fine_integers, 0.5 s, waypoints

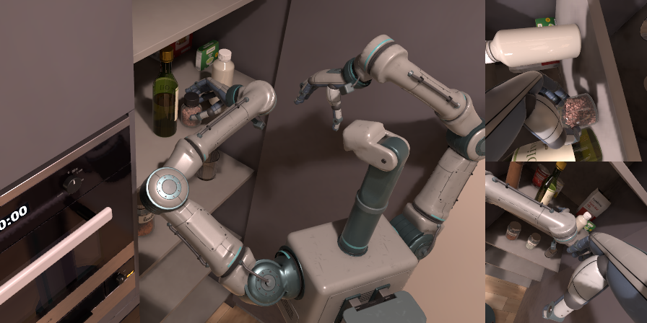R 299 0 200, 0 0 -100, 94 33 0, 93, tips 15 -10 122, 21 103 119, 4 105 123, -13 105 119, -28 101 98. L 568 196 46, 24 78 -58, -96 26 -5, 47, tips 14 -15 122, 21 -78 123, 4 -77 123, -13 -71 119, -28 -74 108. Camera -465 602 885, 64 -36 -67, -39 -91 12
29927,-24,19962,18146,25642,2,9310,1482,-971,12204,2128,10338,11906,394,10506,12291,-1256,10535,11947,-2838,10149,9843,56800,19613,4561,-14038,17937,6645,4740,1405,-1506,12207,2094,-7806,12287,404,-7686,12290,-1272,-7141,11926,-2791,-7400,10751

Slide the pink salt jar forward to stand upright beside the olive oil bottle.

29944,-12,19955,18146,25644,0,9310,1481,-970,12204,2128,10337,11907,393,10506,12291,-1256,10535,11947,-2838,10148,9843,56826,19628,4547,-14040,17944,6644,6465,1424,-429,12140,2062,-8972,12281,431,-8882,12286,-1274,-8779,11941,-2690,-8712,10451
